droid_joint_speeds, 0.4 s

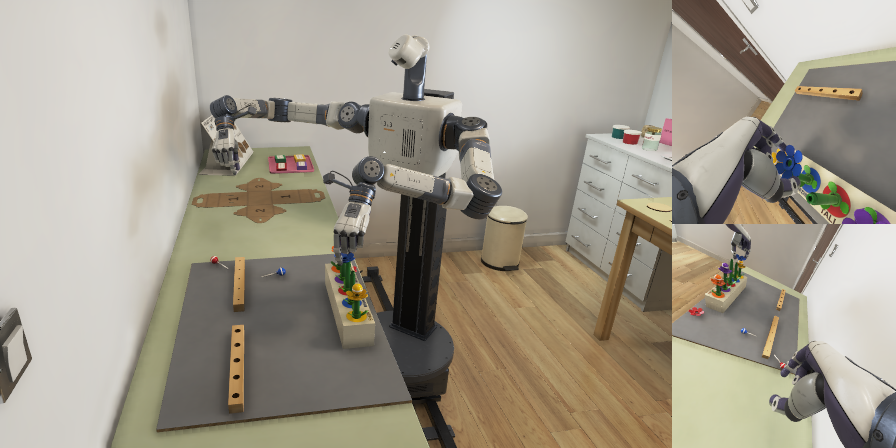R joints 25 88 -14 95 114 -72 -24, 470 -450 276, -10 17 -98, 84 54 0, 17, tips 15 24 125, 15 70 125, 6 43 74, -10 40 66, -21 39 60. L joints 72 28 -63 85 39 -86 58, 689 150 215, 3 0 -100, -98 -20 -3, 28, tips 15 -16 124, 15 -73 125, 6 -45 63, -10 -42 57, -22 -42 52. Torso joints 713. Base. Camera 1625 765 806, -75 -52 -41, -57 82 1

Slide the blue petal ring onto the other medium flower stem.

[0.00, 0.00, 0.00, 0.00, -0.01, 0.00, 0.00, 0.81, 0.000, 0.000, 0.000, 0.000, 0.000, 0.000, 0.000, 0.000, 0.000, 0.000, 0.000, 0.000, 0.000, 0.000, 0.000, -0.06, 0.09, 0.01, 0.05, -0.04, 0.01, 0.04, 0.87, 0.000, 0.000, 0.000, 0.000, 0.000, 0.000, 0.000, 0.000, 0.000, 0.000, 0.000, 0.000, 0.000, 0.000, 0.000, 0.000, 0.000, 0.000, 0.000]
